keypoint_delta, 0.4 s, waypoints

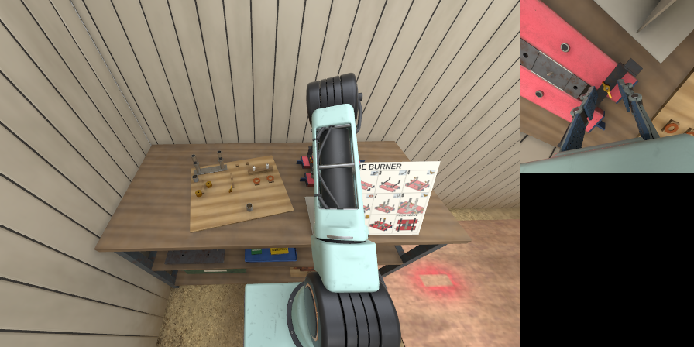R 270 671 609, 0 100 0, -59 0 -81, 46. Base. Head -2 48. Camera 727, 0 75 66, 100 0 0

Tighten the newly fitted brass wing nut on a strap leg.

R500500501445500509555500488 B500500500
